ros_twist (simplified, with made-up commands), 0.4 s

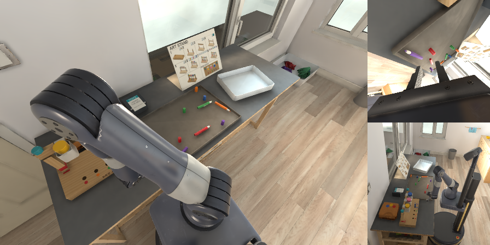R 330 19 114, 34 -71 -61, 91 9 41, 36. Base. Camera 4 116 784, 51 -31 -80, -52 -86 0

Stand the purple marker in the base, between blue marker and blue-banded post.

twist: {linear: {x: -0.012, y: -0.154, z: -0.103}, angular: {x: -0.27, y: 0.85, z: 0.43}}
gripper: {position: 0.036}
cmd_vel: {linear: {x: 0.000, y: 0.000}, angular: {z: 0.000}}
